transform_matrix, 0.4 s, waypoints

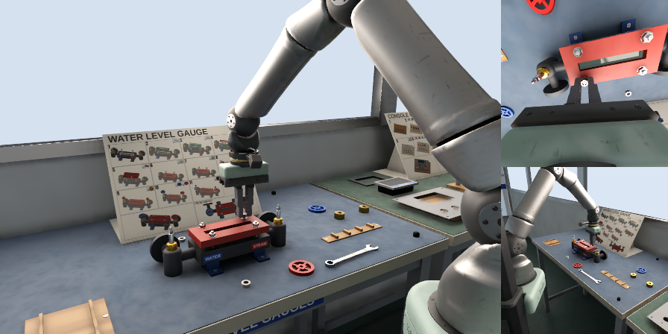R 439 -349 946, 0 0 -100, 86 51 0, 12. Camera 321 472 1262, 12 -96 -24, -99 -12 0
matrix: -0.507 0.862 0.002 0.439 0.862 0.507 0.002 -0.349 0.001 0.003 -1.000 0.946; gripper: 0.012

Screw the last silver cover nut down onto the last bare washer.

matrix: 0.388 0.922 0.004 0.439 0.922 -0.388 0.000 -0.349 0.002 0.003 -1.000 0.944; gripper: 0.000
